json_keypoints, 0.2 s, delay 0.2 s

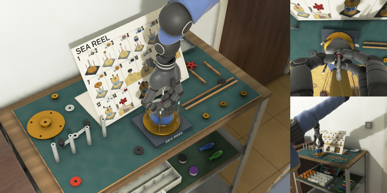R 618 -47 115, 1 0 -100, -15 -99 0, 5, tips 0 -20 155, 15 16 159, -15 -1 152. Base. Camera 54 594 1039, 49 -49 -72, -70 -72 1
{"arm": {"points": [617.8, -47.0, 234.6, 620.4, -34.2, 114.6, 616.5, -58.9, 114.5], "thumb": [0.0, -19.8, 154.6], "index": [15.2, 16.2, 159.2], "middle": [-15.2, -0.9, 151.5]}, "base": [0.0, 0.0, 0.000]}

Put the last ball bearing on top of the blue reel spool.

{"arm": {"points": [617.8, -47.5, 266.0, 622.2, -22.4, 146.0, 614.2, -72.3, 145.9], "thumb": [0.0, -24.2, 158.2], "index": [15.2, 23.8, 160.2], "middle": [-15.2, 32.0, 160.6]}, "base": [0.0, 0.1, 0.001]}
